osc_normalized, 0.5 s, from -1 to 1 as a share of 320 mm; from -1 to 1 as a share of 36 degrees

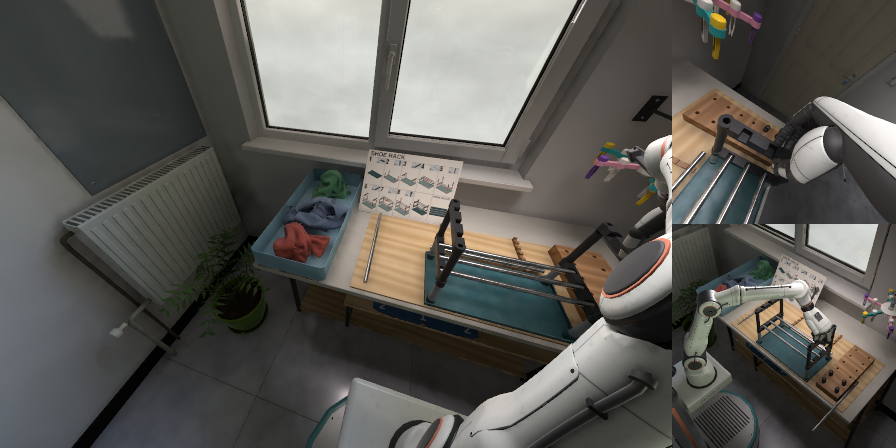R 563 -420 305, 4 1 -100, -1 -100 -1, 20, tips 21 45 176, 33 85 178, 9 86 178, -14 61 79, -31 59 72. Base. Camera 21 179 731, 70 22 -68, 29 -96 0

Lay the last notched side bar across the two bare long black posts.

[0.002, 0.000, -0.021, -0.020, -0.003, -0.015, 0.93, 0.000, 0.000, 0.000, 0.000, 0.000, 0.000, 0.000, 0.000, 0.000, 0.000, 0.000, 0.000, 0.000, 0.000, 0.000, 0.000, 0.000, 0.000]
